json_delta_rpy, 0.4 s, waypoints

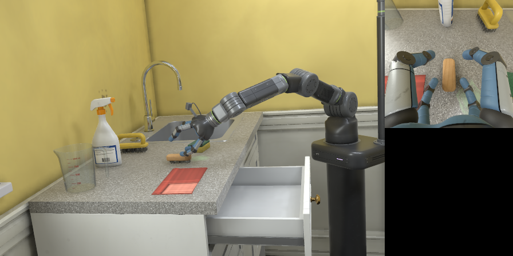R 821 -59 988, 59 -60 -54, -77 -23 -60, 78, tips 0 -47 147, 47 0 146, 1 48 147, -47 0 146. Camera 1607 1421 1393, -49 -85 -20, -85 51 -9

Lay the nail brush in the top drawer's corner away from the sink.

{"arm": {"position": {"x": 16.3, "y": -15.4, "z": -32.5}, "rotation": {"roll": 0.0, "pitch": 0.0, "yaw": 0.5}, "grip": 0.53, "thumb": {"thumb_x": 0.0, "thumb_y": -0.2, "thumb_z": 0.0}, "index": {"index_x": -0.1, "index_y": 0.1, "index_z": 0.1}, "middle": {"middle_x": 0.0, "middle_y": 0.4, "middle_z": -0.1}, "ring": {"ring_x": -0.8, "ring_y": 0.0, "ring_z": 0.2}}}
